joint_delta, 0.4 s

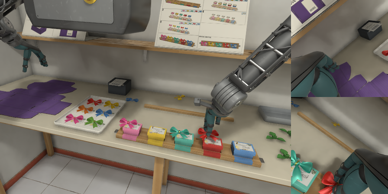R joints -31 99 -61 129 -59 -48 135, 141 -390 82, 0 0 -100, 99 12 0, 7, tips 15 33 124, 24 53 126, 6 57 125, -10 42 56. L joints -61 0 58 137 72 -63 -42, 145 475 207, 1 -1 -100, -100 2 -1, 96, tips 15 12 123, 21 -106 124, 4 -106 125, -13 -107 122. Torso joints 486. Base. Camera -491 -363 476, 85 32 -41, 37 -93 5

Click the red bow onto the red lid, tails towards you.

R508477511507590487453493t502519493i498489496m500491496r500499500 B500500500
